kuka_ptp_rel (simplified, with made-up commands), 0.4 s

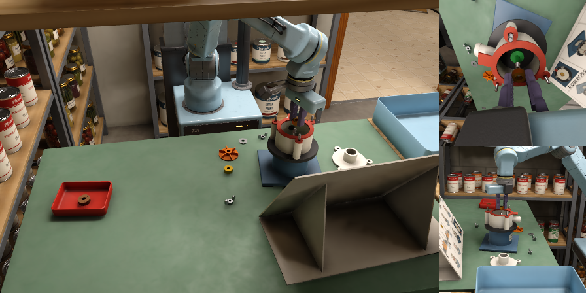R joints 8 35 45 77 -53 92 -102, 588 169 170, 0 -1 -100, 94 35 0, 19. Torso joints 423. Base. Camera 1390 -173 721, -78 14 -61, 17 98 1

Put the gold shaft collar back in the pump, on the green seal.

PTP_REL {A1 0.25, A2 1.25, A3 0.23, A4 1.85, A5 -0.15, A6 -2.51, A7 2.00}
GRIP(0.0)
